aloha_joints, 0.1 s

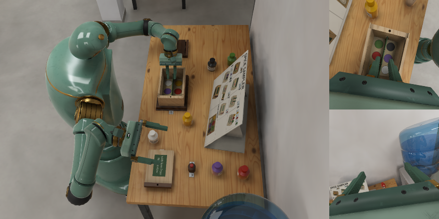R joints -18 75 89 133 -140 97 10, 377 -485 1334, 96 -22 -17, -24 -97 -9, 110. L joints 67 35 -51 116 -138 120 -67, 425 93 981, -5 -37 -93, -99 12 0, 24. Torso joints 301. Base. Camera 441 -973 2264, -4 56 -83, 100 -5 -8
[1.161, 0.613, -0.897, 2.030, -2.403, 2.099, -1.166, 0.22, -0.313, 1.315, 1.547, 2.327, -2.440, 1.694, 0.178, 1.00, 0.301, 0.000, 0.000, 0.000]

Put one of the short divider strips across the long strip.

[1.174, 0.717, -0.827, 2.026, -2.338, 2.148, -1.273, 0.26, -0.313, 1.315, 1.548, 2.328, -2.440, 1.695, 0.178, 1.00, 0.301, 0.000, 0.000, 0.000]
